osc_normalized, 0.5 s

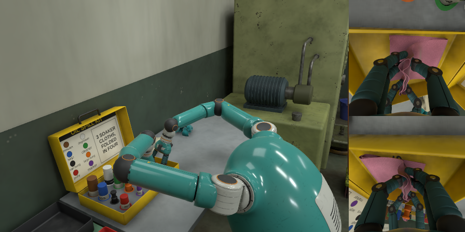R 568 -45 894, 25 35 -90, -96 1 -26, 0, tips 0 -6 145, 12 4 147, -12 3 147. L 575 44 896, 27 -9 -96, 96 0 27, 0, tips 0 7 145, 12 -6 148, -12 -5 147. Base. Camera -185 901 1643, 51 -78 -37, -85 -53 -6

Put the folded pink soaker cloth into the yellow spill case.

[-0.023, 0.001, -0.033, 0.001, 0.014, 0.000, 1.00, 0.000, -0.078, 0.059, 0.000, 0.070, 0.035, 0.000, 0.078, 0.045, -0.021, 0.001, -0.035, 0.003, 0.015, -0.002, 0.99, 0.000, 0.074, 0.049, 0.000, -0.073, 0.041, 0.000, -0.069, 0.038, 0.000, 0.000, 0.000]
